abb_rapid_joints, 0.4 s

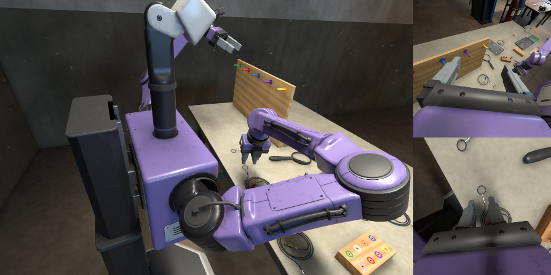R joints 121 31 78 123 -52 -74 -138, 367 19 68, 12 29 -95, 93 -38 0, 30. L joints 143 78 87 88 103 98 -52, 461 358 413, 57 -68 -45, -76 -65 2, 94. Torso joints 568. Base. Camera -64 -488 549, 37 77 -52, 91 -41 4
T_ROB_R: MoveAbsJ [120.9,31.2,77.8,123.4,-51.6,-73.8,-137.8], vmax, fine, tool0;
T_ROB_R: g_MoveTo 30.2;
T_ROB_L: MoveAbsJ [142.9,78.4,86.6,87.5,103.3,98.4,-52.2], vmax, fine, tool0;
T_ROB_L: g_MoveTo 94.0;
Set_torso [568.0];
Set_base [0.0,0.0,0.0];

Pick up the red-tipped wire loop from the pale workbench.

T_ROB_R: MoveAbsJ [119.7,30.7,77.1,123.4,-53.4,-72.9,-138.5], vmax, fine, tool0;
T_ROB_L: MoveAbsJ [142.8,78.3,86.5,87.5,103.3,98.4,-52.3], vmax, fine, tool0;
Set_base [0.2,0.0,0.0];
